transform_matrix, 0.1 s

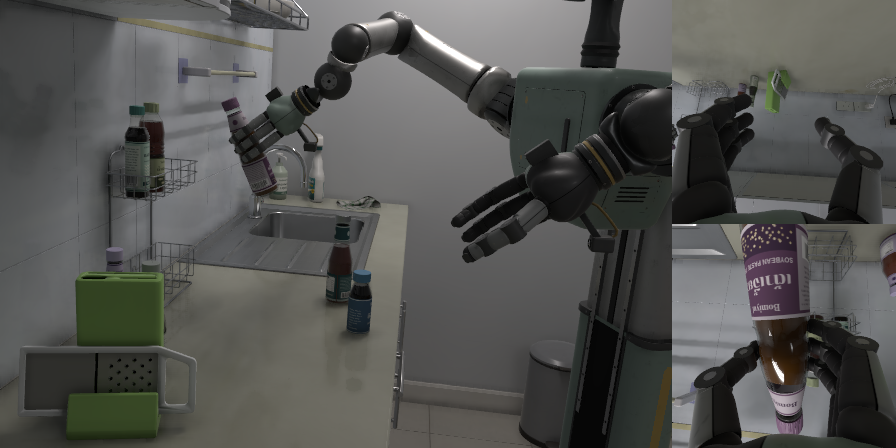R 647 -331 347, 70 -36 -62, 36 92 -13, 46, tips 0 -32 144, 23 32 147, 0 31 147, -23 25 146. L 450 381 323, 70 -32 -64, 41 91 0, 72, tips 0 46 145, 23 -45 147, 0 -44 147, -23 -44 147. Base. Camera 796 1054 502, -25 -94 -22, -97 24 6
right matrix: -0.618 0.359 0.699 0.647 0.131 0.924 -0.359 -0.331 -0.775 -0.130 -0.618 0.347; gripper: 0.046; thumb: 0.000 -0.032 0.144; index: 0.023 0.032 0.147; middle: 0.000 0.031 0.147; ring: -0.023 0.025 0.146
left matrix: -0.584 0.413 0.699 0.450 0.266 0.911 -0.316 0.381 -0.767 0.001 -0.642 0.323; gripper: 0.072; thumb: 0.000 0.046 0.145; index: 0.023 -0.045 0.147; middle: 0.000 -0.044 0.147; ring: -0.023 -0.044 0.147
base: 0.000 0.000 0.000

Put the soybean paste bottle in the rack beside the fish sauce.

right matrix: -0.434 0.469 0.769 0.681 0.136 0.878 -0.459 -0.357 -0.891 -0.095 -0.445 0.383; gripper: 0.031; thumb: 0.000 -0.007 0.136; index: 0.023 0.015 0.143; middle: 0.000 0.013 0.143; ring: -0.023 0.016 0.144
left matrix: -0.584 0.413 0.699 0.450 0.267 0.911 -0.315 0.380 -0.767 0.002 -0.642 0.323; gripper: 0.073; index: 0.023 -0.045 0.146; ring: -0.023 -0.045 0.147
